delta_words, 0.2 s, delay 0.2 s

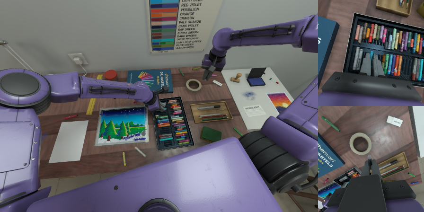R 258 494 456, 0 100 0, 97 0 -26, 9. L 18 603 321, 46 88 7, 15 0 -99, 9. Base. Head -17 61. Camera 636, 0 87 49, 100 0 0

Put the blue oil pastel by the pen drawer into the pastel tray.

R right 0 close 9 L right 0 open 15 B500500500 E500500
